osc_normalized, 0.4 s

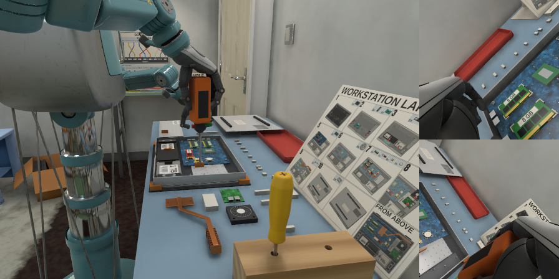R 353 -239 225, 2 1 -100, 96 29 2, 36, tips 15 19 124, 20 70 125, 4 70 125. L 382 111 65, -1 1 -100, -100 4 1, 29, tips 16 -17 107, 16 -78 107, 6 -44 74. Base. Camera 267 -908 348, 15 94 -30, 99 -16 0

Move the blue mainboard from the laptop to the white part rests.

[-0.088, -0.286, 0.012, -0.012, -0.004, -0.033, 0.56, 0.000, 0.000, 0.000, 0.000, 0.000, 0.000, 0.000, 0.000, 0.000, 0.138, -0.506, -0.098, 0.001, -0.006, 0.050, 0.40, 0.000, 0.000, 0.000, 0.000, 0.000, 0.000, 0.000, 0.000, 0.000, 0.000, 0.000, 0.000]
